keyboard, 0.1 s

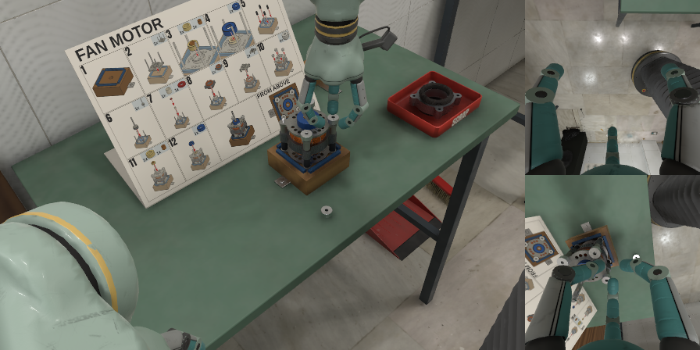R 76 522 625, -1 100 0, -15 0 -99, 26, tips 0 -21 146, 19 10 147, -18 11 146. L -126 444 125, 0 100 0, 35 0 94, 142, tips 0 82 147, 71 -41 147, -71 -41 147. Base. Camera 676, -5 72 69, 100 7 0

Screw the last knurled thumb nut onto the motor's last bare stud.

R> a3 f13 s16 e4 x1
